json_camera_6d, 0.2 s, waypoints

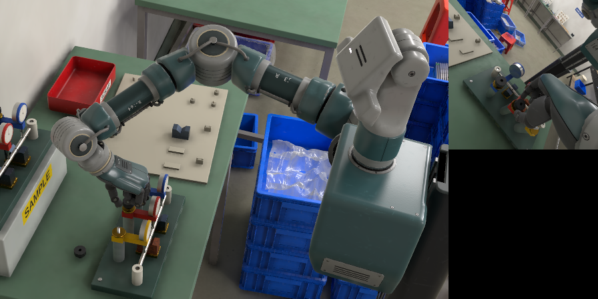R -200 110 1433, -9 74 67, 98 -4 17, 17, tips 15 24 124, 16 69 125, 6 43 74, -10 40 66, -22 39 59. Base. Camera 1183, 10 -74 -67
{"arm": {"position": [-0.200, 0.110, 1.433], "rotation": [-0.154, -0.675, 0.721, 0.984, -0.037, 0.175], "gripper": 0.017, "thumb": [0.015, 0.024, 0.124], "index": [0.016, 0.069, 0.125], "middle": [0.006, 0.043, 0.074], "ring": [-0.010, 0.040, 0.066], "little": [-0.022, 0.039, 0.059]}, "base": [0.000, 0.000, 0.000]}

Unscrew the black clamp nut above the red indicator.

{"arm": {"position": [-0.200, 0.110, 1.433], "rotation": [0.318, -0.614, 0.722, 0.944, 0.281, -0.176], "gripper": 0.017, "thumb": [0.015, 0.025, 0.124], "index": [0.015, 0.069, 0.125], "middle": [0.006, 0.043, 0.074], "ring": [-0.010, 0.040, 0.066], "little": [-0.021, 0.039, 0.059]}, "base": [0.000, 0.000, 0.000]}
